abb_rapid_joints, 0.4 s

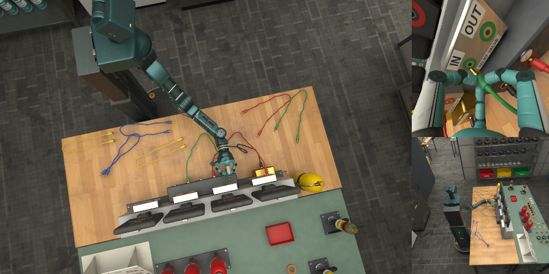R joints 53 35 55 73 38 103, 375 -625 148, 0 -87 -50, 0 50 -87, 16, tips 0 -13 134, 15 9 135, -16 9 135. Torso joints 639. Base. Camera 253 -566 1482, 3 14 -99, 98 -21 0
MoveAbsJ [53.0,35.4,54.6,73.5,38.0,103.0], vmax, fine, tool0;
g_MoveTo 15.9;
Set_thumb [0.0,-13.2,133.6];
Set_index [15.3,8.8,135.0];
Set_middle [-15.5,9.0,134.9];
Set_torso [639.4];
Set_base [0.0,0.0,0.0];

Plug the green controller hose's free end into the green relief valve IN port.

MoveAbsJ [54.1,37.7,50.0,70.0,37.7,107.4], vmax, fine, tool0;
g_MoveTo 0.9;
Set_thumb [0.0,-13.5,134.3];
Set_index [0.3,4.8,124.0];
Set_middle [-0.5,4.9,123.9];
